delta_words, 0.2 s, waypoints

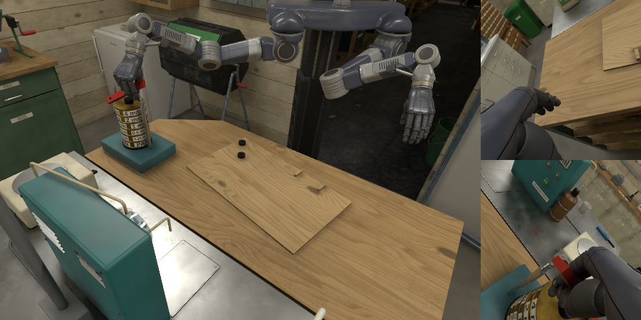R -346 473 963, -1 100 0, -29 0 -96, 0, tips 16 56 118, 23 47 123, 5 40 118, -10 43 55, -22 42 50. L 560 524 869, 0 100 0, 27 0 96, 96, tips 15 12 123, 21 -106 124, 4 -106 125, -13 -107 122, -28 -104 102. Base. Camera 1593, 1 61 79, 100 -2 0

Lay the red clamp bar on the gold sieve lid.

R right 2 down 6 tipaway 0t503513492i496489495m500496498r500499501l500500500 L right 1 ccw 1 B500500501
